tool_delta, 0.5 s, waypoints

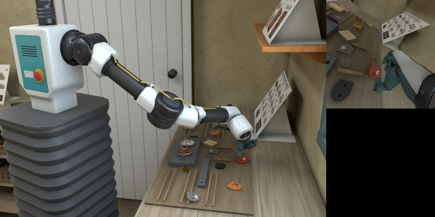R 308 632 1231, 3 98 20, 47 -19 86, 32, tips 15 15 108, 16 79 109, 6 44 74, -10 40 66, -22 39 59. Base. Camera 1486, -1 32 95, 100 4 0

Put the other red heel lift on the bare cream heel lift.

R500501543497499498501t500500500i500500500m500500499r500500500l500500500 B500500500
